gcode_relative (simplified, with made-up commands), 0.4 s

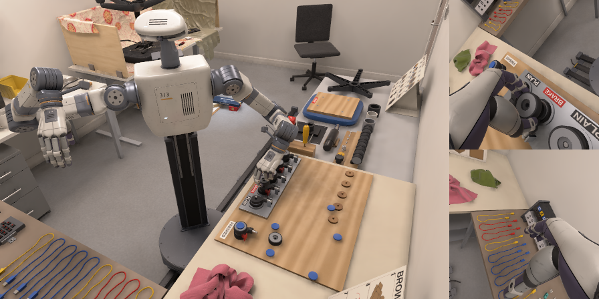R 380 -364 416, 0 0 -100, 100 0 0, 96, tips 15 -12 123, 21 106 124, 4 106 125, -13 107 122, -28 104 102. L 329 290 88, 0 0 -100, -45 89 0, 42, tips 16 -20 124, 24 -77 125, 6 -76 125, -10 -43 56, -22 -42 51. Base. Camera 1268 -71 959, -80 17 -58, 25 97 -5

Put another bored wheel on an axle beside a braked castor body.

T2 G91 G1 X0.3 Y0.7 Z-7.9 A0.0 B0.0 C0.0 S27.3
